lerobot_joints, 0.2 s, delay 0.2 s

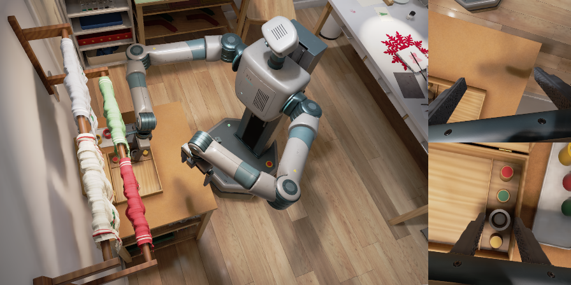R joints 86 36 -89 100 -109 88 -92, 677 -206 55, 23 -11 -97, -40 -91 0, 54. L joints 101 27 -85 101 -79 98 -105, 578 93 211, 0 0 -100, 0 100 0, 128. Torso joints 589. Base. Camera 983 412 1448, -40 -26 -88, -72 68 13
{"right_j1.pos": 85.7, "right_j2.pos": 36.1, "right_j3.pos": -89.3, "right_j4.pos": 100.0, "right_j5.pos": -108.8, "right_j6.pos": 88.3, "right_j7.pos": -91.9, "right_grip.pos": 42, "left_j1.pos": 100.7, "left_j2.pos": 27.2, "left_j3.pos": -84.9, "left_j4.pos": 101.5, "left_j5.pos": -78.7, "left_j6.pos": 97.8, "left_j7.pos": -104.6, "left_grip.pos": 100, "t1.pos": 588.8, "forward.pos": 0.0, "left.pos": 0.0, "turn_left.pos": 0.0}

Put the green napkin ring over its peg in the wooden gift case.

{"right_j1.pos": 86.5, "right_j2.pos": 36.2, "right_j3.pos": -88.9, "right_j4.pos": 100.2, "right_j5.pos": -108.0, "right_j6.pos": 89.1, "right_j7.pos": -92.1, "right_grip.pos": 45, "left_j1.pos": 100.7, "left_j2.pos": 27.2, "left_j3.pos": -84.9, "left_j4.pos": 101.5, "left_j5.pos": -78.7, "left_j6.pos": 97.8, "left_j7.pos": -104.6, "left_grip.pos": 100, "t1.pos": 588.8, "forward.pos": 0.0, "left.pos": 0.0, "turn_left.pos": 0.0}
